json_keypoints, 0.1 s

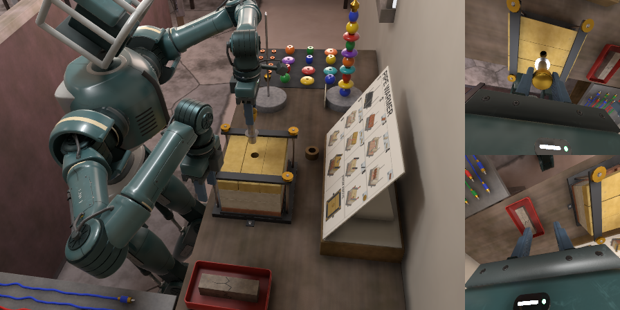R 331 -239 253, 0 0 -100, 16 99 0, 43. L 394 13 274, 1 0 -100, 0 -100 0, 35. Base. Camera 572 -861 955, -20 71 -68, 98 19 -9
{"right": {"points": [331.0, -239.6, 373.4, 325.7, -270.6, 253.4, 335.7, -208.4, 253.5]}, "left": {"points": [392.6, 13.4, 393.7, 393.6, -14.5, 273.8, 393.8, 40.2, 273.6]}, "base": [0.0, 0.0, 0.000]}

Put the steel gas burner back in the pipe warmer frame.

{"right": {"points": [331.0, -239.5, 373.4, 325.6, -270.6, 253.5, 335.6, -208.4, 253.4]}, "left": {"points": [393.7, 13.4, 392.7, 394.6, -8.1, 272.8, 394.8, 33.8, 272.6]}, "base": [-0.1, 0.1, 0.000]}
